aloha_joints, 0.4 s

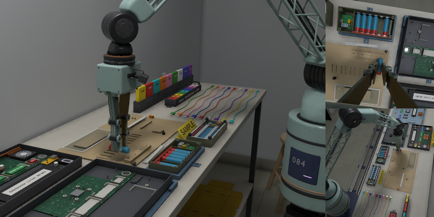R joints 15 40 94 0 45 -132, 825 -214 882, 1 -1 -100, 88 47 1, 17. Torso joints 15. Base. Camera 1403 695 1299, -61 -74 -28, -78 63 2
[0.260, 0.692, 1.647, -0.007, 0.788, -2.312, 0.09, 0.015, 0.000, 0.000, 0.000]

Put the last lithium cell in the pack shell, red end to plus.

[0.178, 0.601, 1.808, -0.003, 0.736, -2.233, 0.05, 0.015, 0.000, 0.000, 0.000]
